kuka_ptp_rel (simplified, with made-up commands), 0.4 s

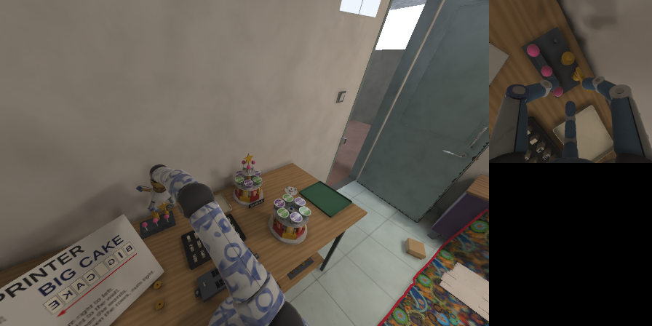R joints -12 56 3 54 6 50 68, 733 187 130, 30 19 -94, 53 -85 0, 44, tips 0 -30 147, 26 15 146, -26 15 146. Torso joints 525. Base. Camera 17 107 769, 72 -42 -55, -50 -87 0

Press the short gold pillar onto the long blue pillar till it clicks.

PTP_REL {A1 -2.60, A2 11.72, A3 1.10, A4 -19.10, A5 -1.55, A6 5.25, A7 -4.66}
GRIP(43.9)
